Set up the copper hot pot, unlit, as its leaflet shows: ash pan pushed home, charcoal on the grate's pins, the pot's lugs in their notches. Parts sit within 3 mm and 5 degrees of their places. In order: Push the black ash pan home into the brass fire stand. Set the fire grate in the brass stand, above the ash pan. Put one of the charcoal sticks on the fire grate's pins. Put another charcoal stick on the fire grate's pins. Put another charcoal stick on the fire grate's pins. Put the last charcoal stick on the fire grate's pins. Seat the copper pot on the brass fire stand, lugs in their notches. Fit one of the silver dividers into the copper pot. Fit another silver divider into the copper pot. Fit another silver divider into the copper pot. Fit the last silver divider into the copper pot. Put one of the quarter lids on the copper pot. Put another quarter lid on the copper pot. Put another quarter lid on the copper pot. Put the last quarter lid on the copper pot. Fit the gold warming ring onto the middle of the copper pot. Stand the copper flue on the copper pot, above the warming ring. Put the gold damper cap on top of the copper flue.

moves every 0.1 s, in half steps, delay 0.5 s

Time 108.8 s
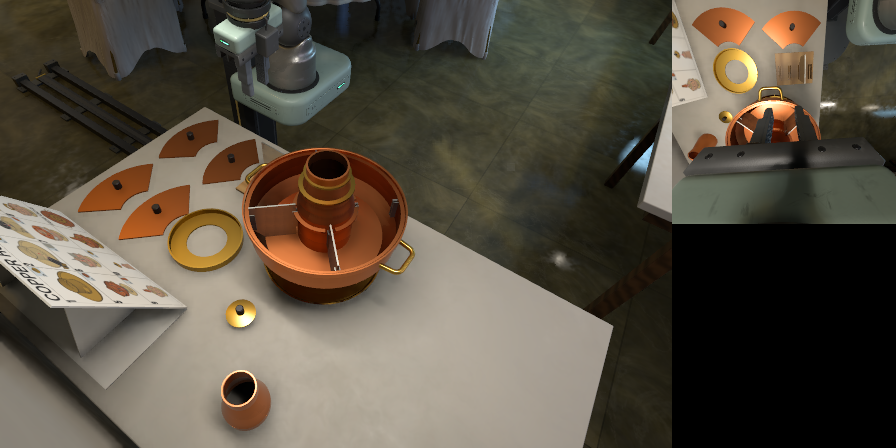C553 R471606405497599510554494584030e469532488

R498484501494502498500e511498514
R498486501494500498500e509498513
R497486503497500497500
R497486503497500497500
R496490501496500499500
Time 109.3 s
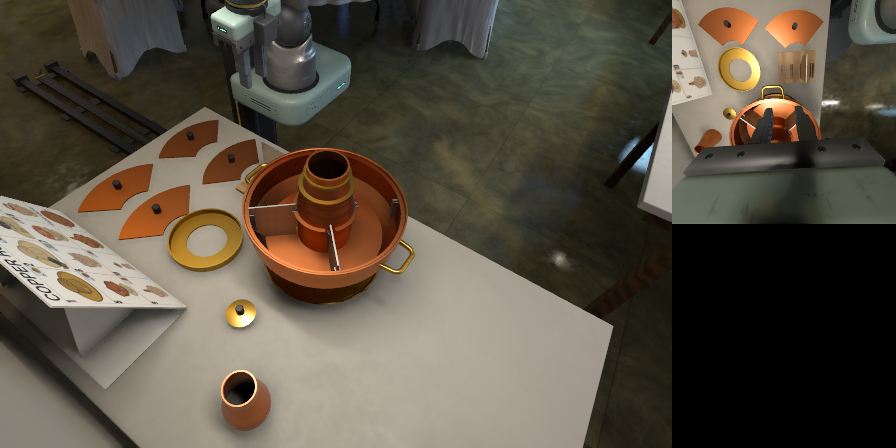C553 R470602406497600506554497584030e474531492

R498494501
R499496502498500499500
hold
R499498502
hold
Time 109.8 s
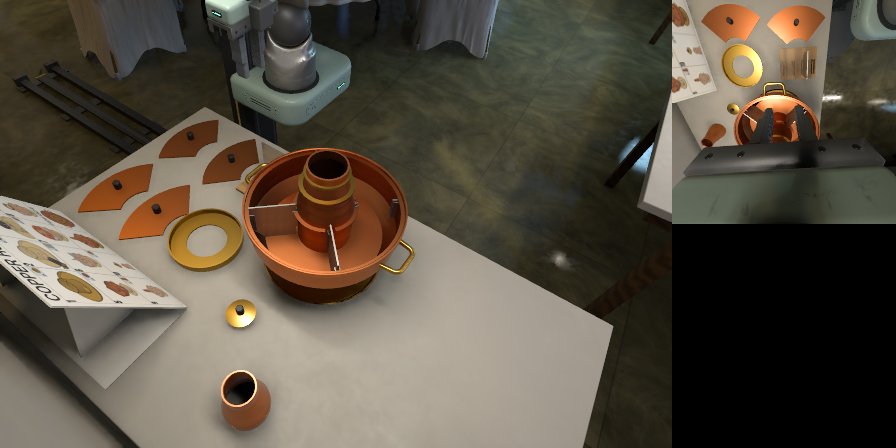C553 R469598406499600501554499584030e476530495

hold
R500502500500500500492
R502518507
R501540517
R502568528500502500500
R503592539
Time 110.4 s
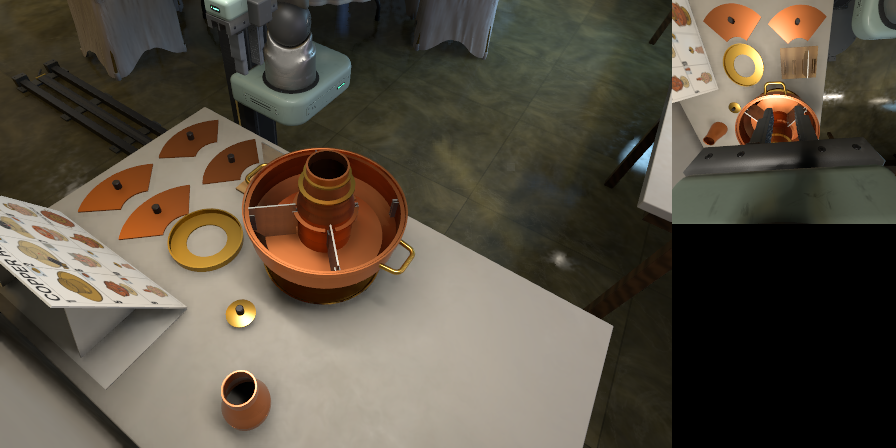C553 R469597407500600500554500584030e476530497

R503604545501502498500
R503608547
R503610545500502500500
R505610545
R504610543500502500500
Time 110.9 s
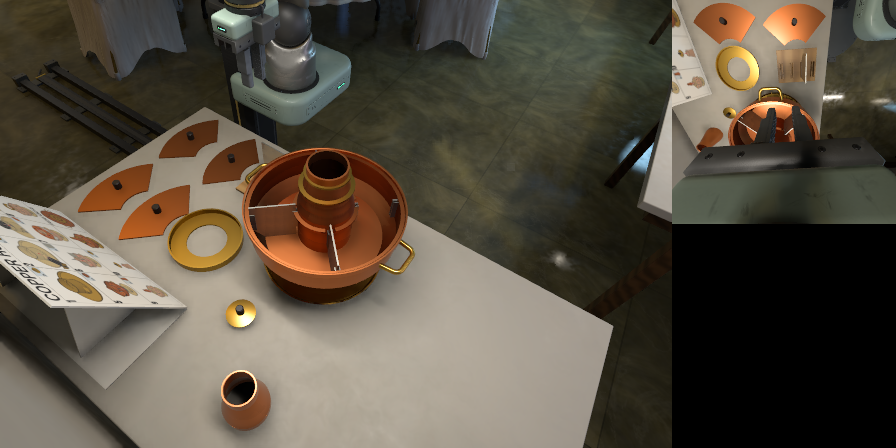C553 R469609411500600500555500583022e477530499

R503606539
R503590532500502500500
R501570523
R500546515
R500526506
